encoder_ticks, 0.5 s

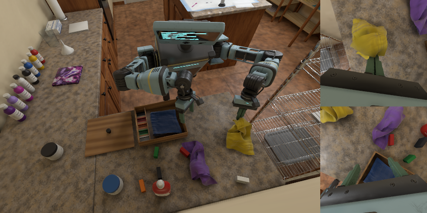R joints 145 29 -89 93 101 -91 21, 548 -107 1093, 25 9 -96, 68 -73 11, 80. L joints 133 44 -87 100 89 -80 31, 587 181 1023, 36 -18 -91, -45 -89 0, 2. Torso joints 363. Base. Camera 932 -287 1763, -57 7 -82, 19 98 -5
3699,2378,1031,3102,3200,1017,2289,80,3559,2544,1064,3190,3059,1142,2402,2,363,0,0,2048

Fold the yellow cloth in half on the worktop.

3699,2377,1031,3102,3201,1017,2289,80,3597,2571,1056,3256,3074,1127,2462,0,362,0,0,2048
